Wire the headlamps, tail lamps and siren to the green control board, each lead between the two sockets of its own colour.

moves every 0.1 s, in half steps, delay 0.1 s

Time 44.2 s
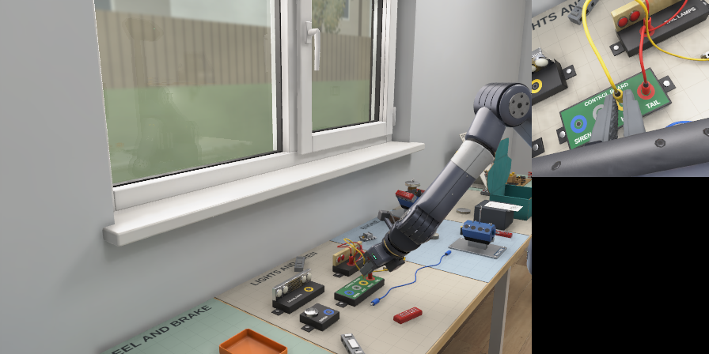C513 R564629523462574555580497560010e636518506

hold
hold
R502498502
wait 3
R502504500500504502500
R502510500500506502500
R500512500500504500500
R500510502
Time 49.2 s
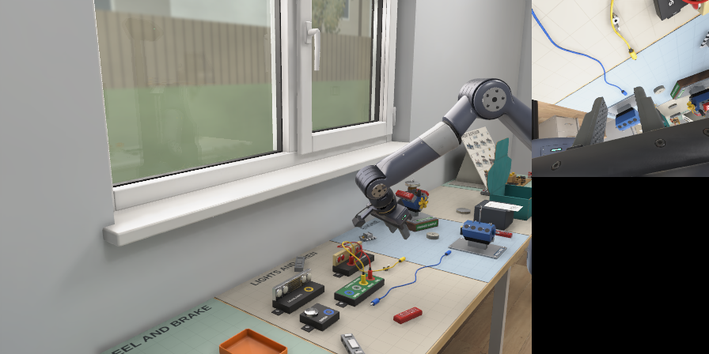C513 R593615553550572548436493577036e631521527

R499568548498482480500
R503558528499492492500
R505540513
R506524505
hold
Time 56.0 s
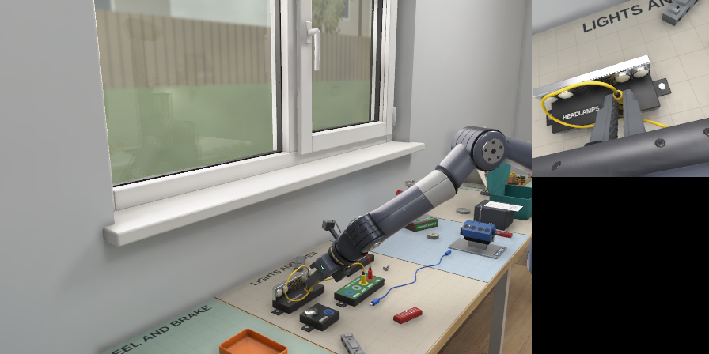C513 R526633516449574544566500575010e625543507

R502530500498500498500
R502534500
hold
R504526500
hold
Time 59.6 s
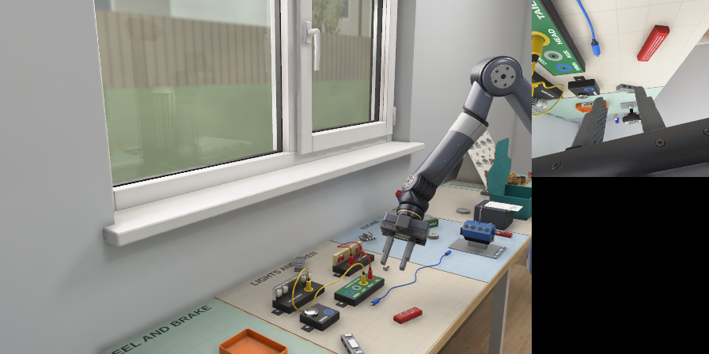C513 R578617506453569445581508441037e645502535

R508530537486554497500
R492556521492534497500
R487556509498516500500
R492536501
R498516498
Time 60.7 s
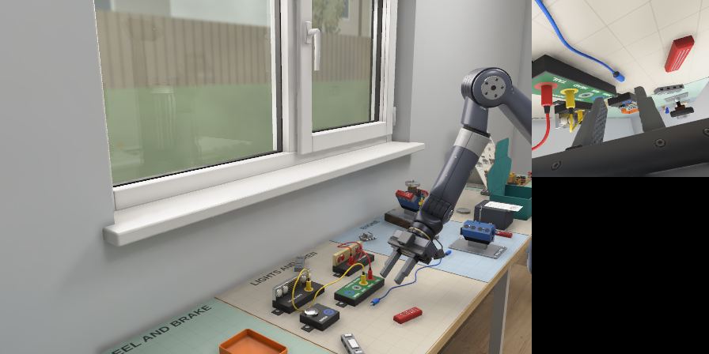C513 R576630511438567458556500417031e637511534

R466532478
R470534479
R476532483
R483524488
R493516493
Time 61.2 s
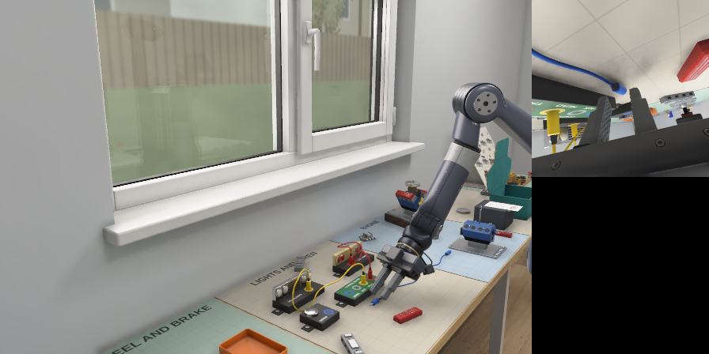C513 R569638506438567459555500416026e632519530

R498508498
hold
hold
R502500502500500500475
hold
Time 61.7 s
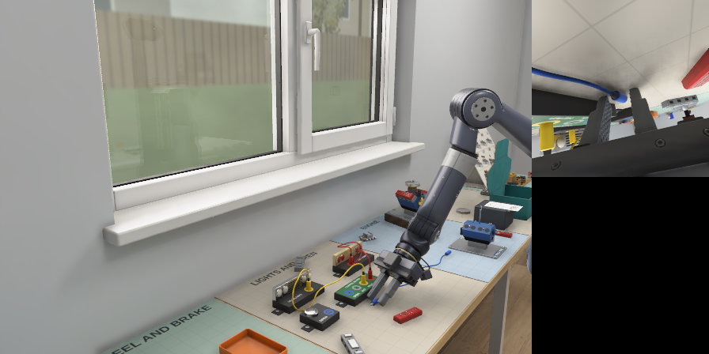C513 R567641505438567459555500417023e631521530

hold
hold
R500500502
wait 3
R502480500
R502458498502500498500
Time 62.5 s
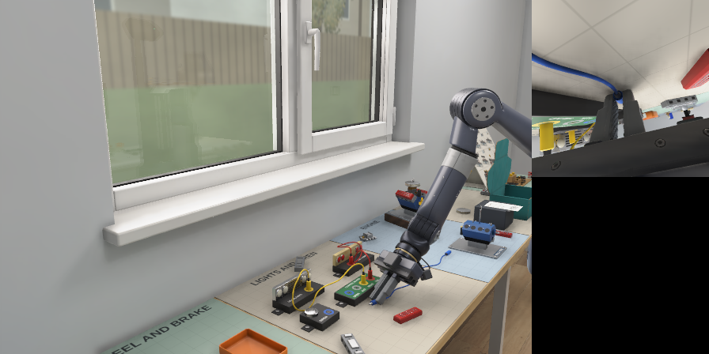C513 R568640505438567459555500416010e631520530

R505436494510492497500
R503428494521484494500
R500444498527480493500
R498464500531478491500
R498482502529478491500
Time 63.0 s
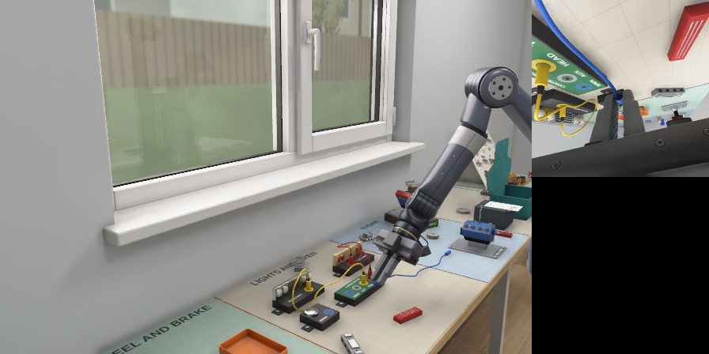C513 R567626504444574463563509423010e640508527

R498484504529480493500
R500486502529480491500
R500484504531478491500
R497486506533476492500
R495484508537474490500
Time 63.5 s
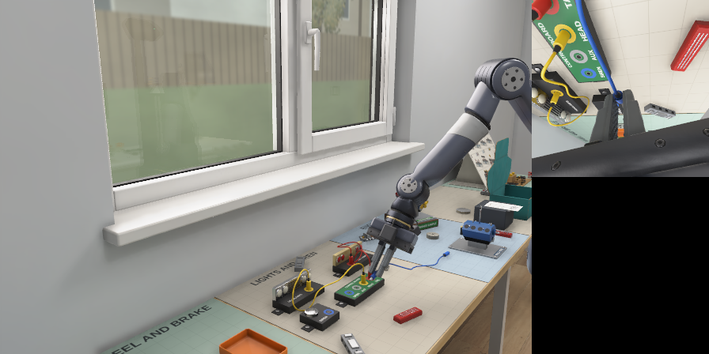C513 R565621505456586475578523441010e643504524

R491480509545470489500
R487476509551466489500
R485476510556462488500
R483478512556462488500
R478482514556462488500
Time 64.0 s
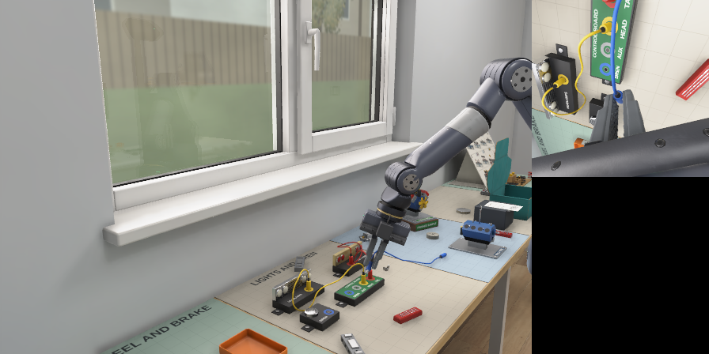C513 R562616506469595502593531480010e643505516

R476484514554462488500
R477492512554462486500
R477498512554460486500
R479512510554462488500
R483526508551462489500
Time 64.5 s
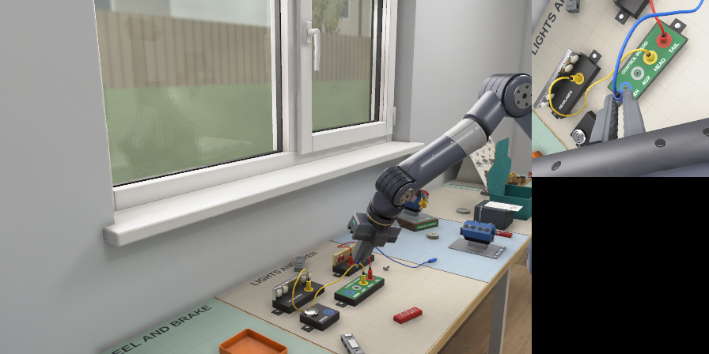C513 R554614509472586542593514533010e637517505

R489546505541470492500
R494560503523484494500
R498556504510494497500
R500538502
R504520500
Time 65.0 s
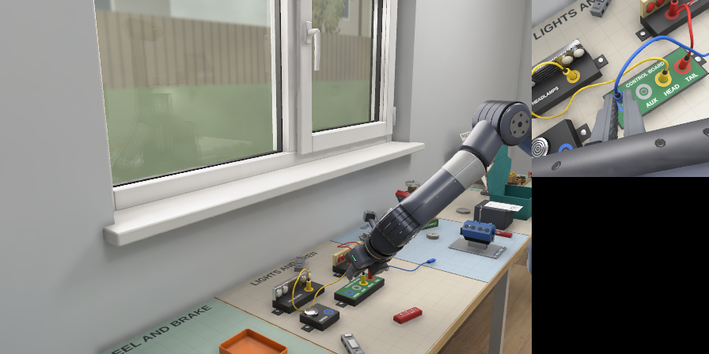C513 R552626510468575558586498551010e632528499

hold
hold
hold
hold
hold
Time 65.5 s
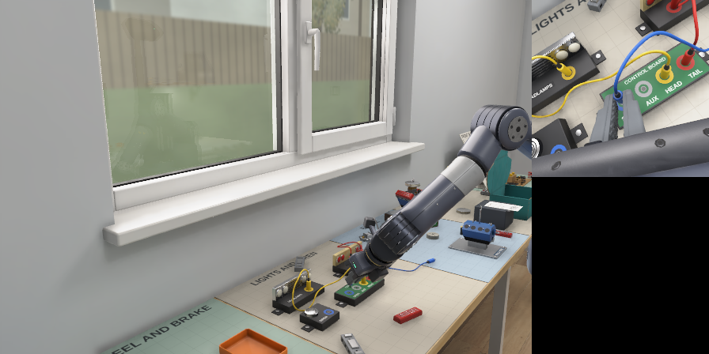C513 R552629510468575558586498551010e632530499

hold
hold
hold
R500504500500502502500
R498510500
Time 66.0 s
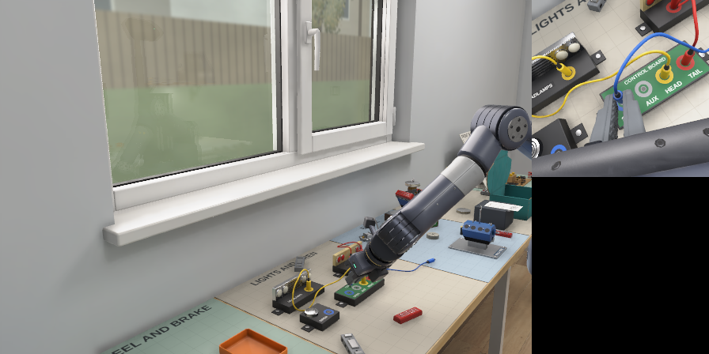C513 R552629510468575558586498551010e632530499

R498512500500502500500
R500510500
R502510500
R502510500
R502512500
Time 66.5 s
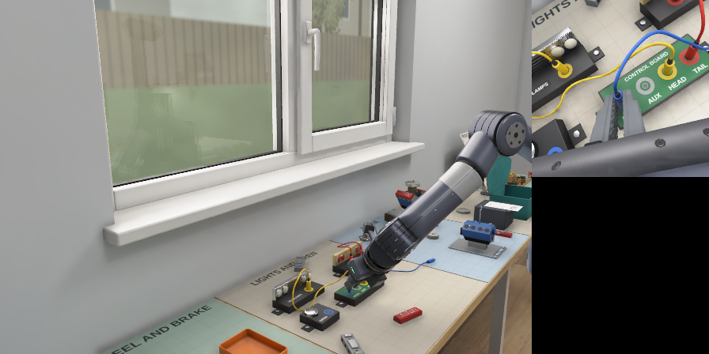C513 R552632510468575558587498549010e630533499

R500512500
R500516500
R502520500
R502522500
R502520500
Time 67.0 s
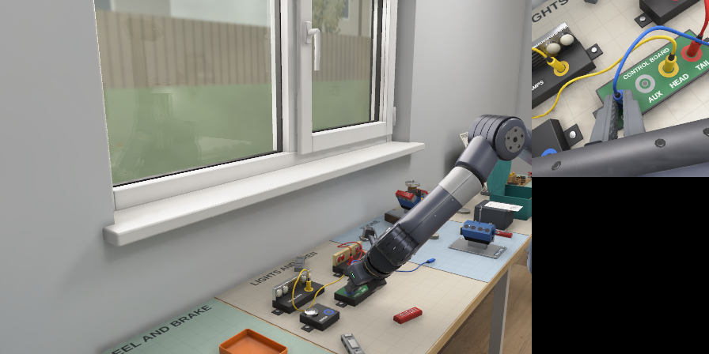C513 R552634510468574559587498549010e630536498

R502522500
hold
hold
R502508500
R502496500
R502494500
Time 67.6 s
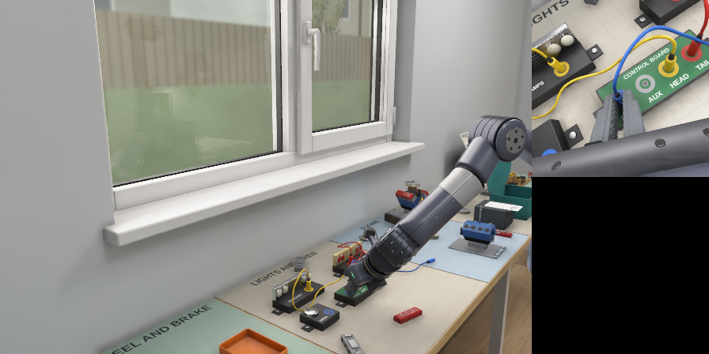C513 R551634510468573560587498549010e630536498

hold
hold
R502494498500500502510
hold
R502496498500500500500
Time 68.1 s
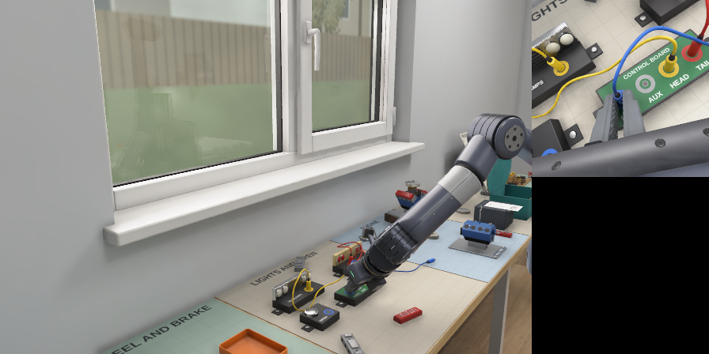C513 R551634510468575558587499550013e630535499

hold
R506490497
R511474489
R523450476500500500516
R539428470498498498500
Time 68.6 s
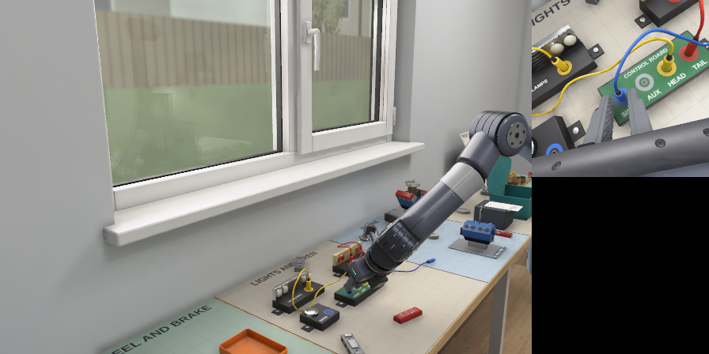C513 R552631508468575558587499550020e631532498

R561418476495492489500
R583426497493482473500
R588448522488472459500
R580468543485464448500
R570482556482460444500
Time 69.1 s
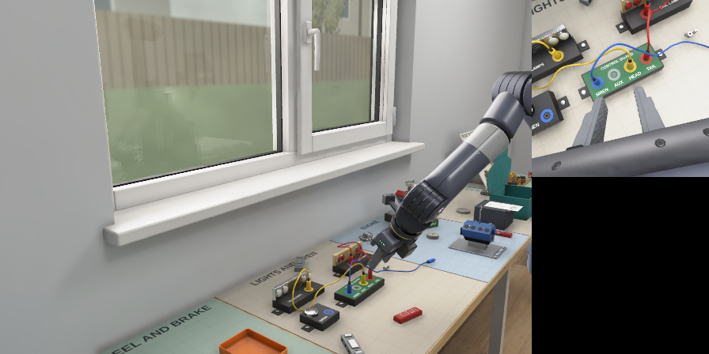C513 R569613506475583550578487561036e644509501

R564490561482458442500
R560494563482458442500
R556496562482458442500
R555498566482458442500
R553500566482460442500
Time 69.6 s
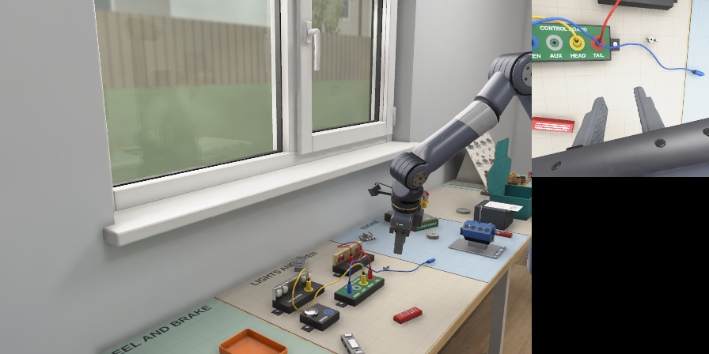C513 R586610522507594533535467588036e647501516

R553504568482458442500
R549506568484458444500
R549508572484458442500
R547512571484458444500
R546522579484460446500
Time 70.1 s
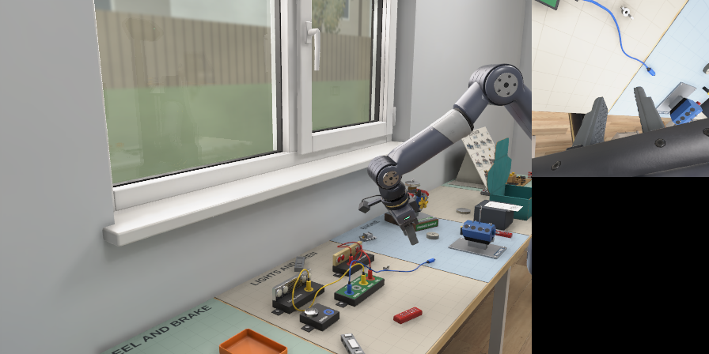C513 R599612540545585529482477596036e639508526

R545536583487466454500
R542552573490476465500
R531560548496486481500
R520554524499494494500
R513540511
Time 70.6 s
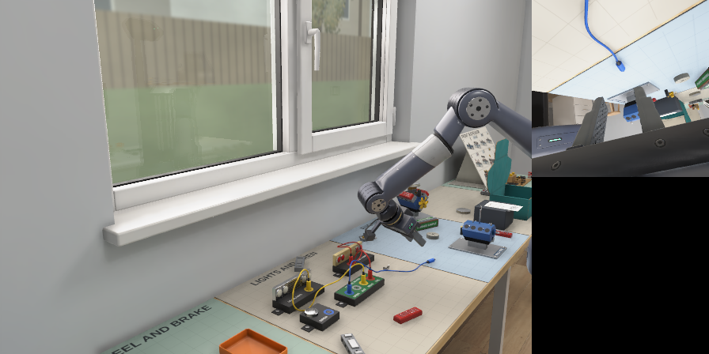C513 R610623559565567535453500588036e630522535

R508522505
R504508500
hold
hold
R513506505500498500490
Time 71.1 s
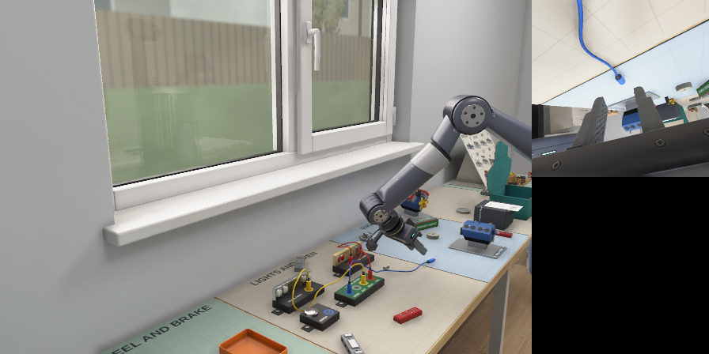C513 R612629561565567535452500588036e629526536

R525514513500494500500
R536522518500490500500
R542528521500490500500
R538532520502492500500
R531532515
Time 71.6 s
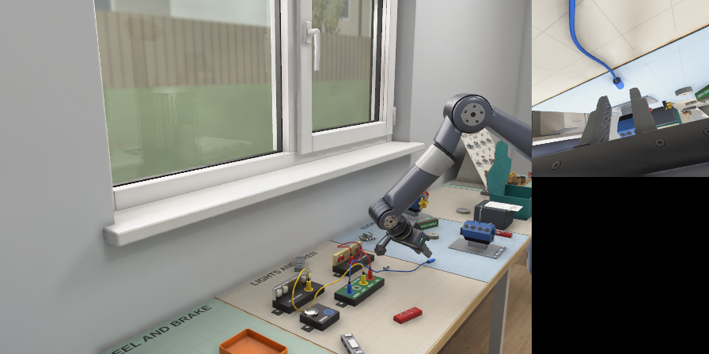C513 R619634564563567539447500585026e629525537

R521526510
R511516507
R506508503
R504502500
hold
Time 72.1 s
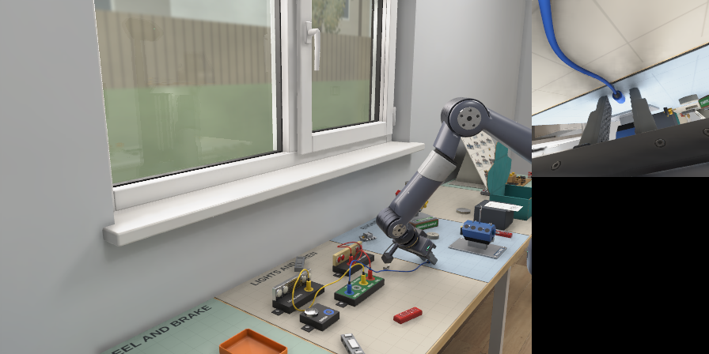C513 R623640567562567541446500584026e628527539

R502498500500500500475
hold
hold
hold
hold
